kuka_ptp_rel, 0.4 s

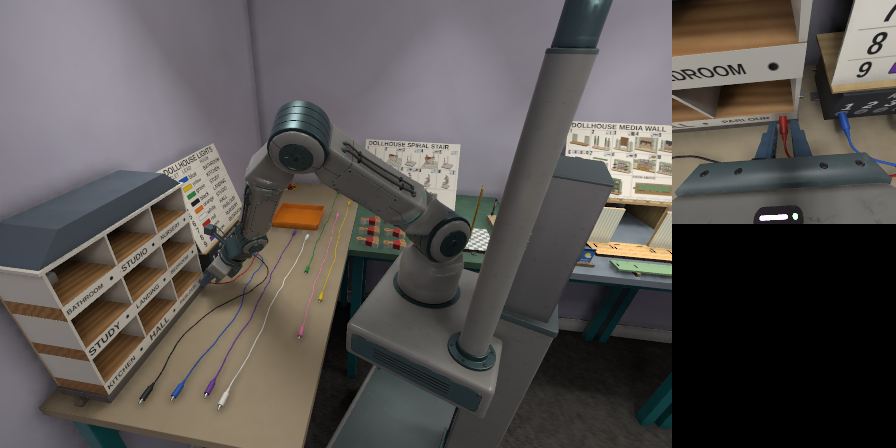R joints -51 49 -34 116 -31 -28 50, 616 235 847, 65 25 -72, 37 -93 0, 19. Torso joints 516. Base. Camera -57 652 1426, 45 -75 -49, -86 -52 2

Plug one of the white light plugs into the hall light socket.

PTP_REL {A1 -2.24, A2 -4.49, A3 -1.66, A4 6.74, A5 -0.13, A6 -2.89, A7 -3.24}
